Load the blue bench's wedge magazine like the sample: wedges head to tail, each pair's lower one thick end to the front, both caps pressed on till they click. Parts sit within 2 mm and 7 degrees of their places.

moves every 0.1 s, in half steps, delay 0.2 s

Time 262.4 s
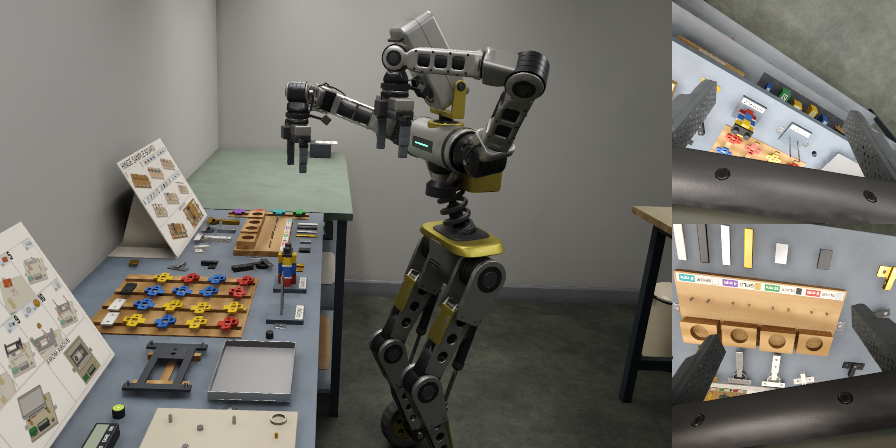C517 R475596683500600500536500407110e490551753 L536568606500600500536500407110e605519584

hold
B500500503
B500500511
B500500522
R500500498 B500500533
L502500498 B500500544
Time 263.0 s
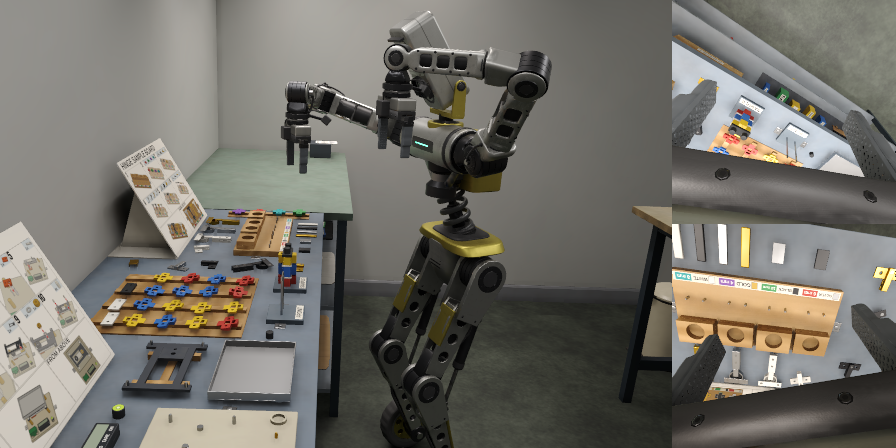C517 R475596680500600500538500407110e490551751 L538568605500600500538500407110e606519584

R500500498 B500500553
B500500561
B500500567
B500500573
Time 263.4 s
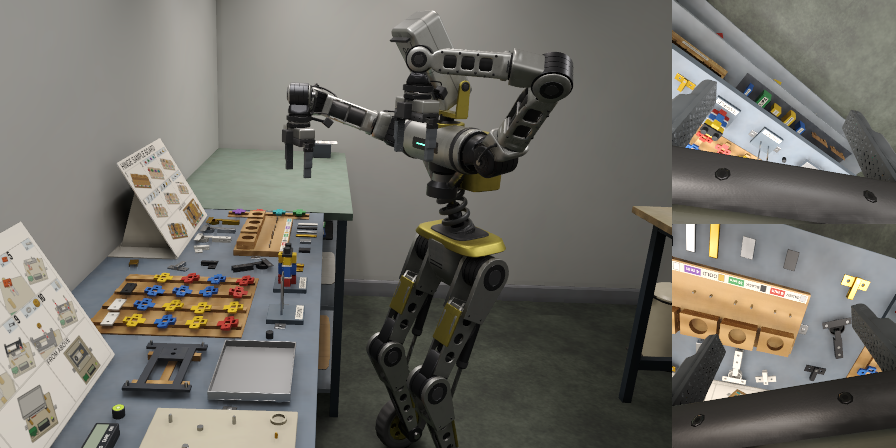C517 R478596664500600500550500413110e483551738 L551568598500600500550500413110e620519587

B500500577
R502500498 L502500500 B500500579
B500500579
B500500578
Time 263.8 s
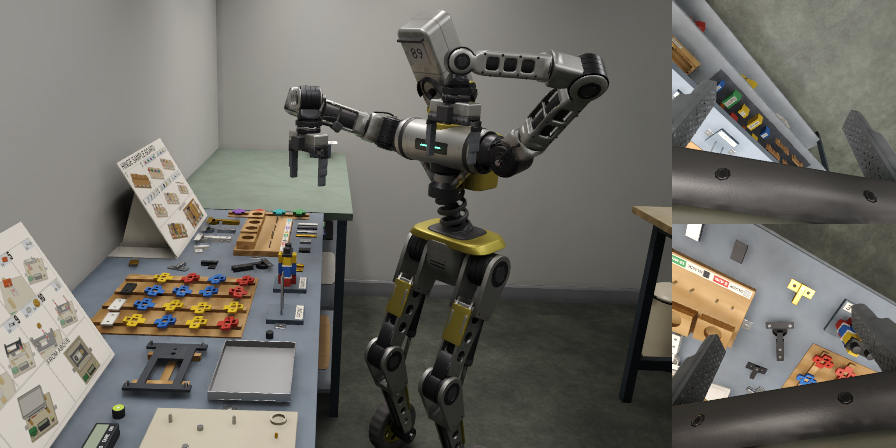C517 R487596640500600500568500427110e475551714 L572568591500600500568500427110e641519595

B500500576
B500500571
B500500565
B500500558
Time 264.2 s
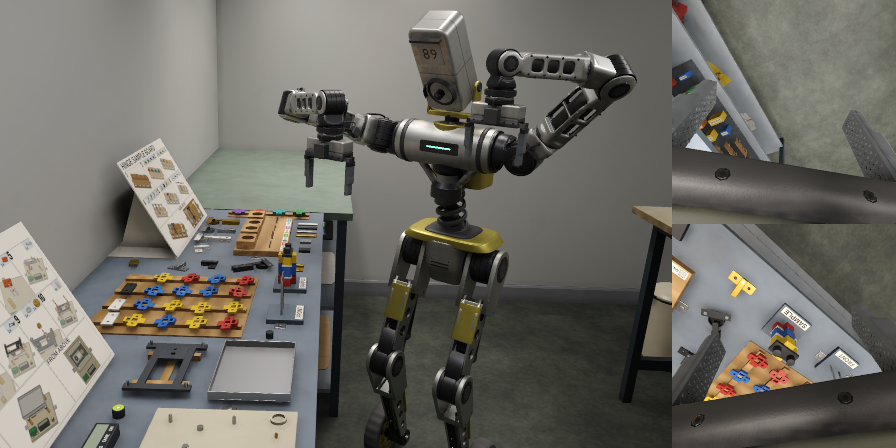C517 R502596617500600500583500444110e473551686 L596568590500600500583500444110e662519609

R498500502 L498500500 B500500550
B500500541
B500500531
B500500520
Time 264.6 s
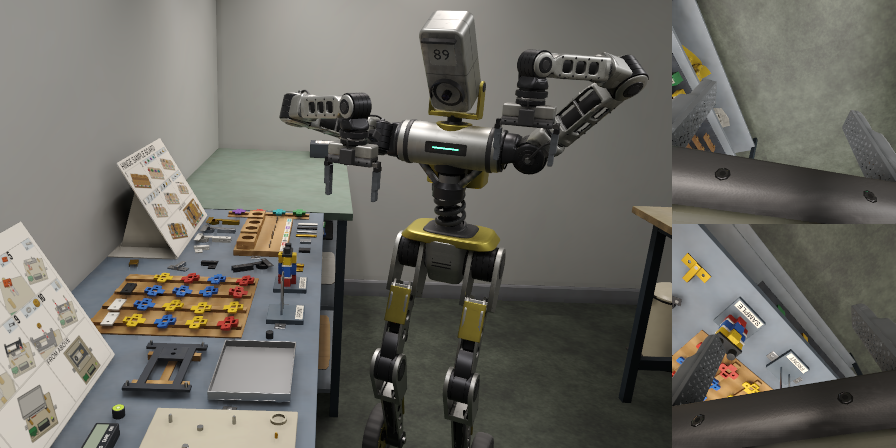C517 R515596603500600500591500459110e476551665 L612568592500600500591500459110e676519623

L498500500
R498500502 B505500503
B515500504
B527500508
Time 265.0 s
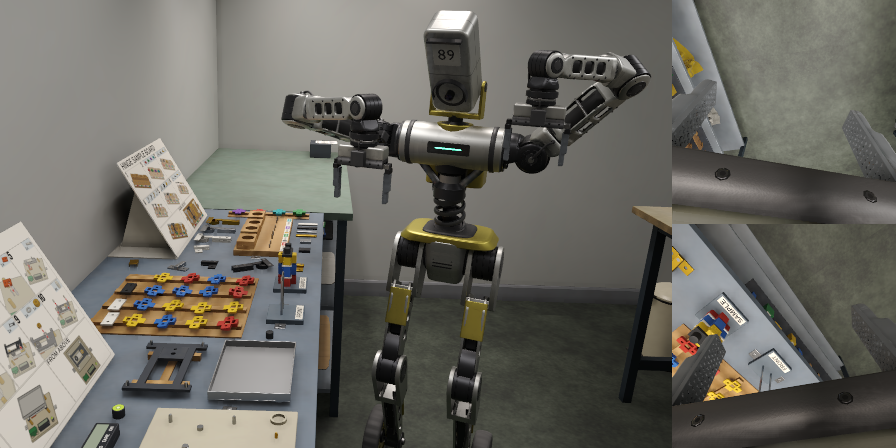C517 R519596599500600500593500463110e478551657 L617568593500600500593500463110e680519629

B538500511
B548501515
B556501517
B561501519
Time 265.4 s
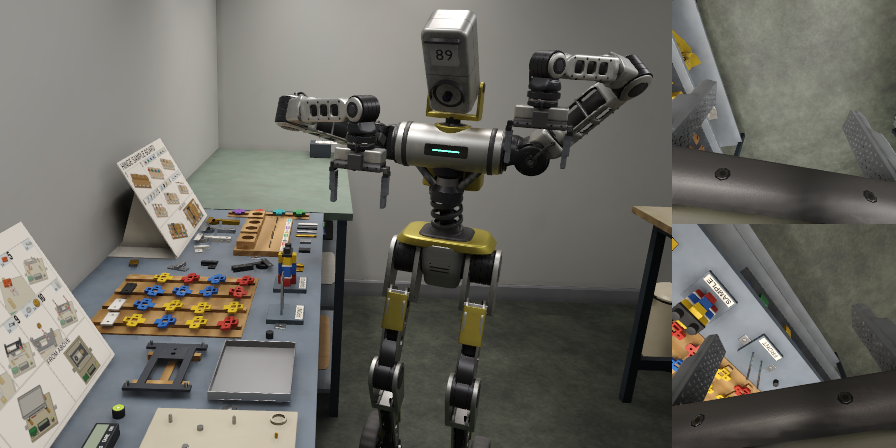C517 R517596586500600500594500466110e475551646 L615568582500600500594500466110e677519621

B564501520
B566501521
B566501520
R500500498 B563501519
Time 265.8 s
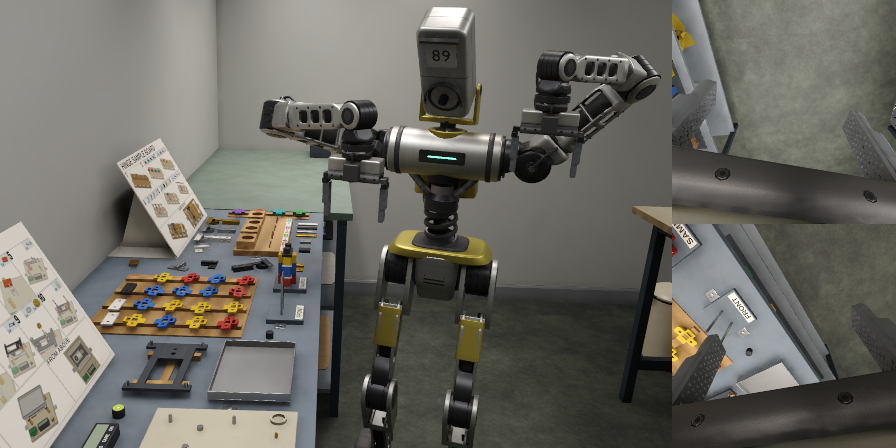C517 R514596556500600500596500471110e468551615 L612568558500600500596500471110e672519602

B558501518
B551501516
B542501513
B532501510
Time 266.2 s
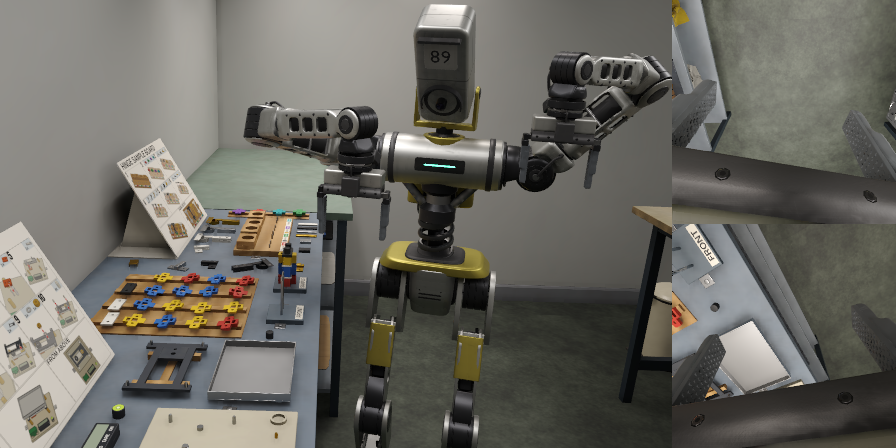C517 R513596527500600500597500477110e464551582 L611568534500600500597500477110e668519581

B521500507
B509500503
R499498504
hold
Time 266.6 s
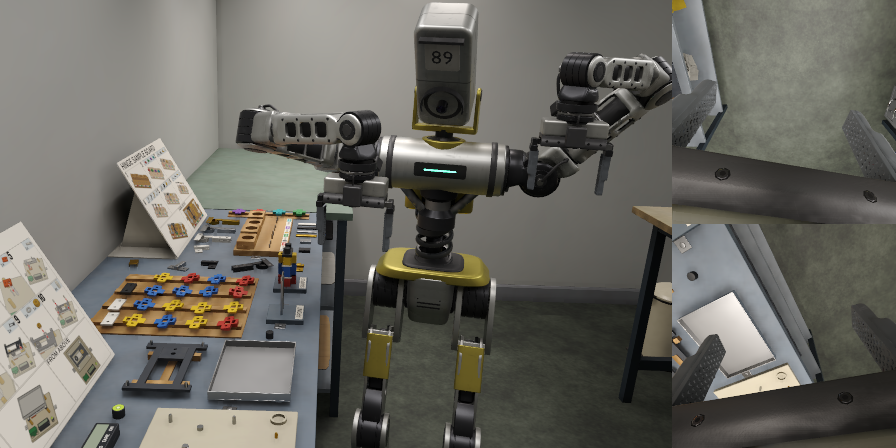C517 R513596513500600500598500480110e462551564 L610568523500600500598500480110e666519569

hold
hold
hold
hold
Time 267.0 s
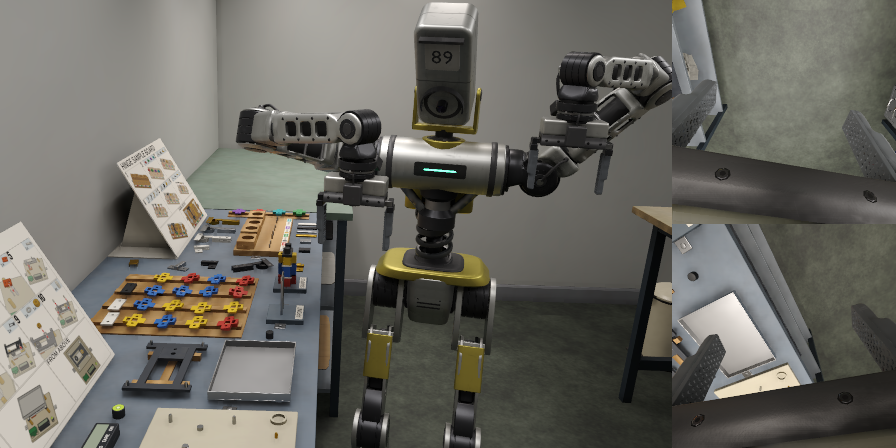C517 R513596514500600500598500479110e462551564 L611568524500600500598500479110e666519569

R487510508500508500500
R469522518500518500500
R452532528500542500500
R443538533500566500500
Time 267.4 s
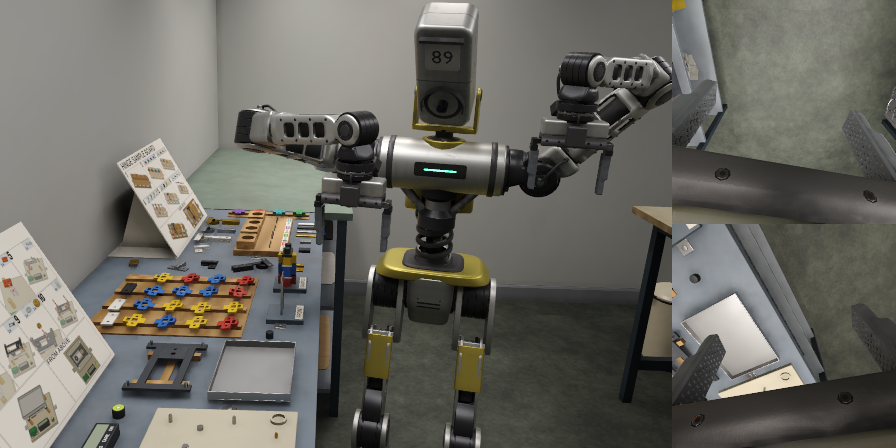C517 R511597515500600500597500475110e461551565 L611568524500600500598500479110e666519569

R441542535500578500500
R441542535500582500500
R441542535500582500500e462514556
R439542536500582500500
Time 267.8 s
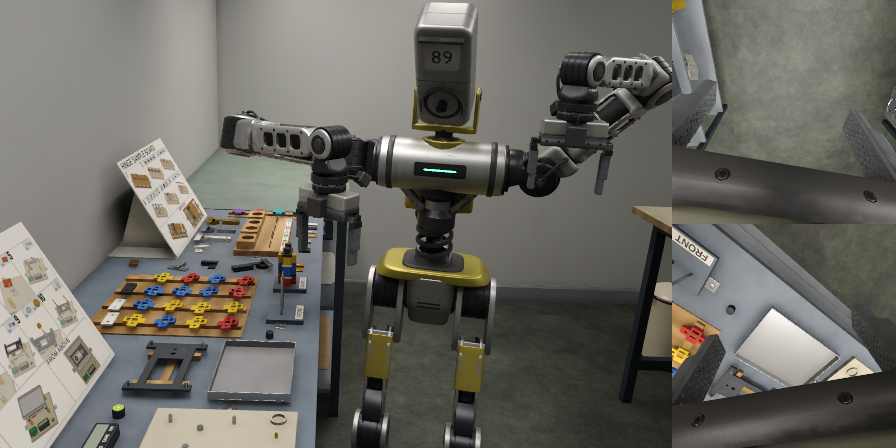C517 R499605522500600500574500433110e452556574 L611568524500600500598500479110e666519569

R439542536500582500500
R441542535502576500500
R450534530500554500500
R461526523500532500500
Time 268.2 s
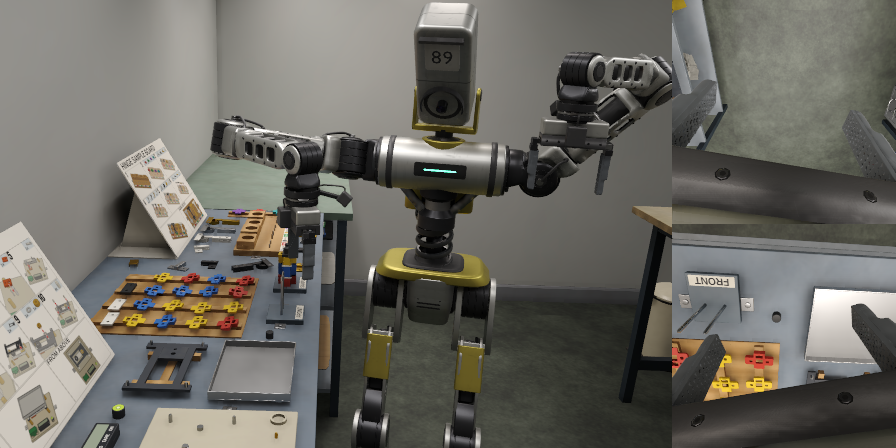C517 R486615530500600500523500403110e444560587 L611568524500600500598500479110e666519569

R478516513
hold
R500500500500500500500
hold
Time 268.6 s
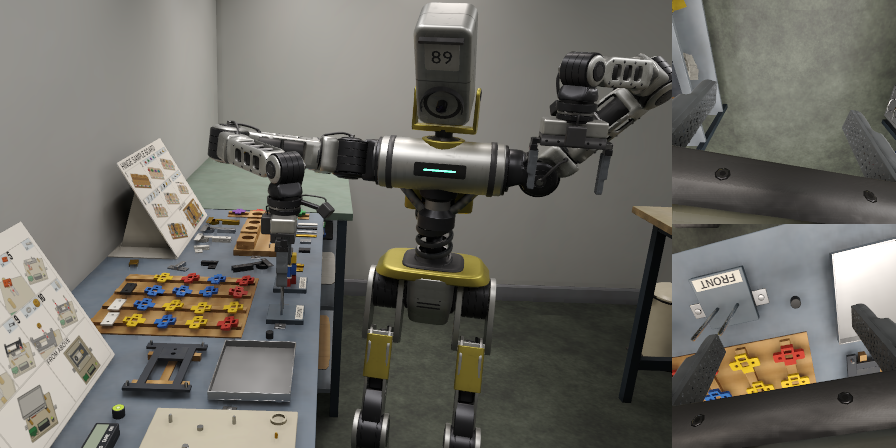C517 R479619534500600500502500400110e441564595 L610568524500600500598500479110e666519569

R498500500500500500460
R482502502500500500460
R461508505500500500471
R436520510
R420534512500502500500
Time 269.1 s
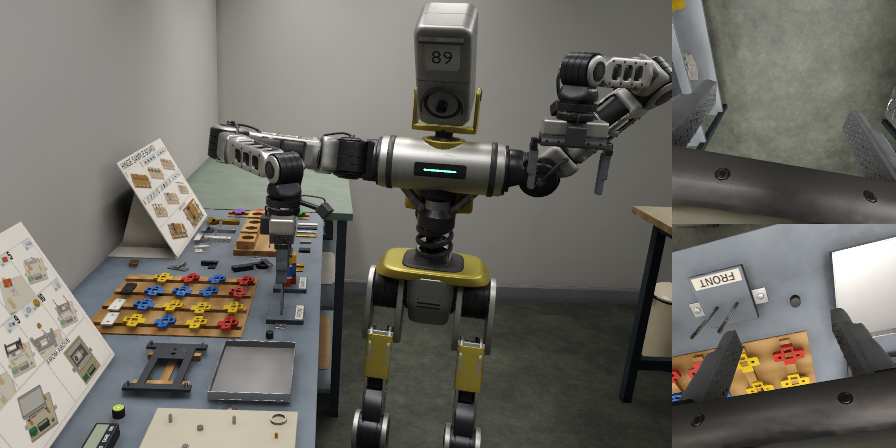C517 R478619534500600500502500400070e441564596 L611568524500600500598500479110e666519569

R416550511
R422562510500502502500
R434570507500502502500
R449572507e498512514
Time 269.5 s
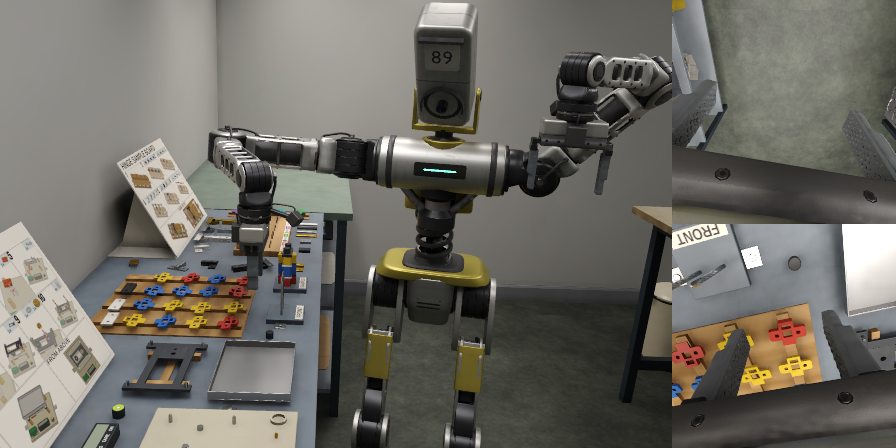C517 R462626536501600500501500400064e438569604 L610568524500600500598500479110e666519569

R465560505500502500500e499508504
R482540502e500504500
R492520499
R498506500
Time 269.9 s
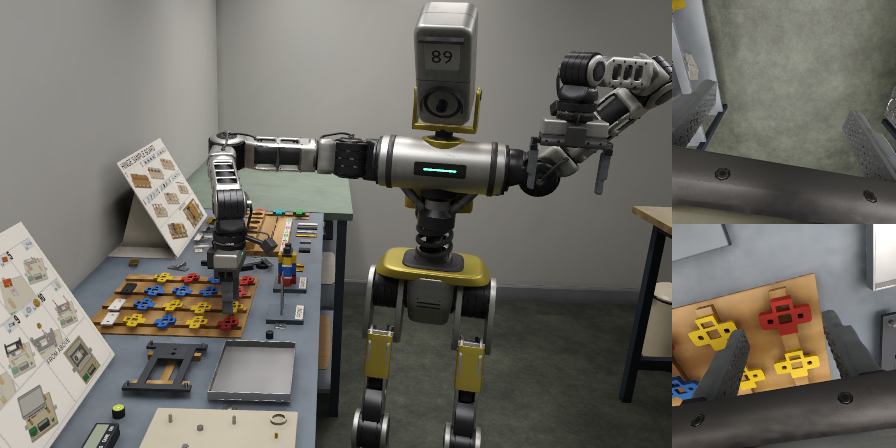C517 R451641538500600500499500400064e438572608 L610568524500600500598500479110e666519569

hold
hold
R500514500
R500530500
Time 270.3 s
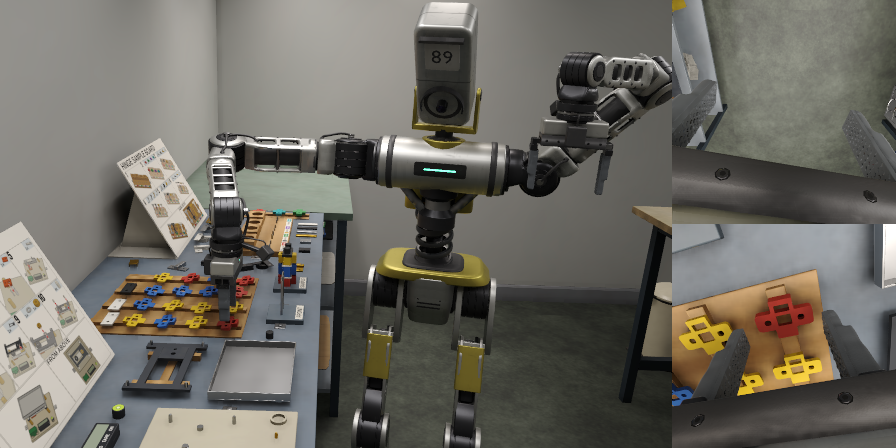C517 R450644538500600500499500400064e438572607 L611568524500600500598500479110e666519569

R500534500
R500528500
R500516502
hold
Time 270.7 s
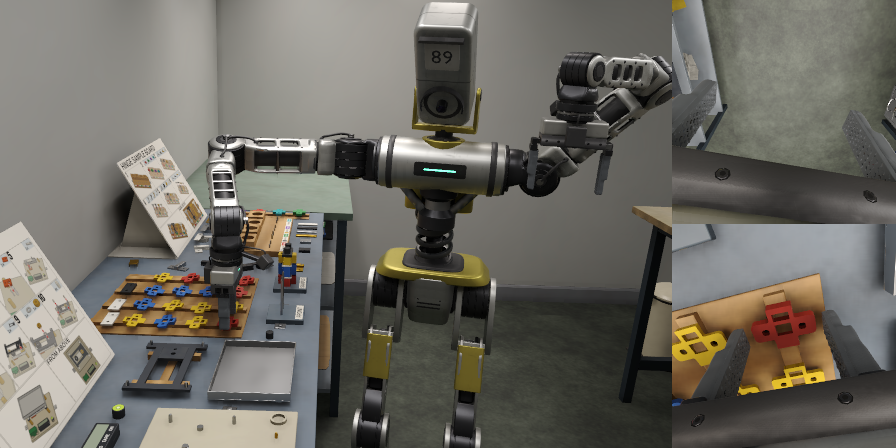C517 R450649538500600500499500400064e438573606 L610568524500600500598500479110e666519569

hold
R500500500500500500460
R500500500500500500460
R500500500500500500460
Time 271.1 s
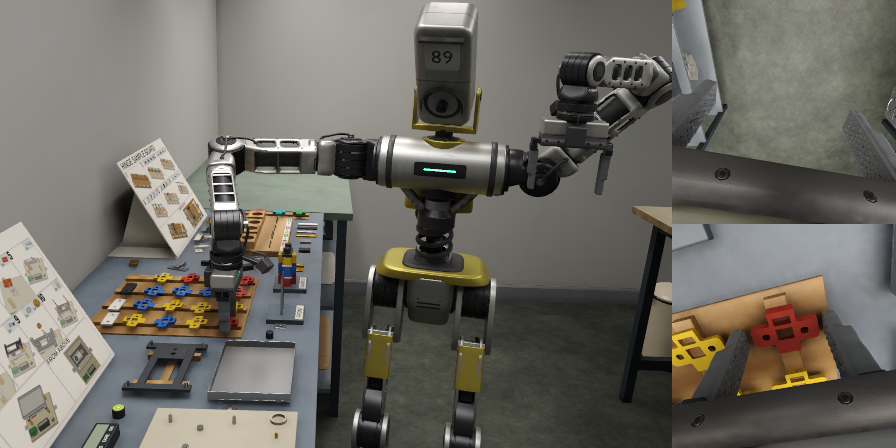C517 R450650538500600500499500400063e438573606 L611568524500600500598500479110e666519569

R500500500500500500490
R500496500500500500490
R502480500500500500490
R504460501
R511436506
